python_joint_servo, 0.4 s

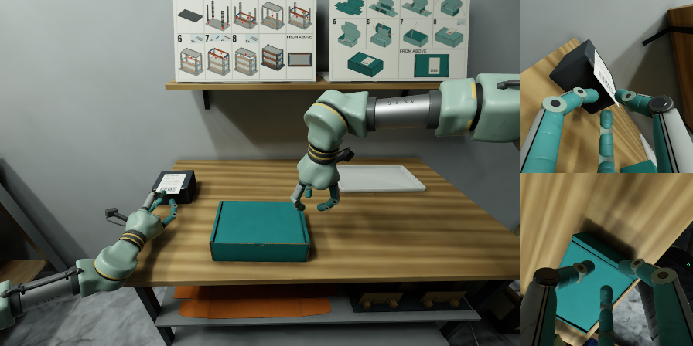R joints 119 26 -116 97 -99 85 39, 544 -127 151, 17 0 -98, -98 -1 -17, 36, tips 0 -26 147, 23 13 146, -22 13 146. L joints 53 58 -80 106 -28 -52 -54, 647 300 70, 99 -12 0, 0 0 100, 26, tips 0 21 147, 18 -10 146, -18 -11 147. Torso joints 282. Base. Head 0 33. Camera 115 1 518, 84 0 -55, 0 -100 0
right.servo_j([2.075, 0.460, -2.020, 1.690, -1.735, 1.484, 0.684])
right.gripper.move(0.036)
right.move_thumb(0.000, -0.026, 0.147)
right.move_index(0.023, 0.013, 0.146)
right.move_middle(-0.022, 0.013, 0.146)
left.servo_j([0.924, 1.016, -1.404, 1.848, -0.491, -0.913, -0.935])
left.gripper.move(0.026)
left.move_thumb(0.000, 0.021, 0.147)
left.move_index(0.018, -0.010, 0.146)
left.move_middle(-0.018, -0.011, 0.147)
torso.move(0.282)
base.move(0.000, 0.000, 0.000)
head.move(0.001, 0.574)

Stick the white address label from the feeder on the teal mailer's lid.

right.servo_j([2.074, 0.461, -2.020, 1.693, -1.736, 1.482, 0.686])
right.move_thumb(0.000, -0.027, 0.147)
left.servo_j([0.971, 0.973, -1.428, 1.751, -0.511, -0.861, -0.913])
left.move_index(0.018, -0.011, 0.146)
left.move_middle(-0.019, -0.011, 0.146)
torso.move(0.283)
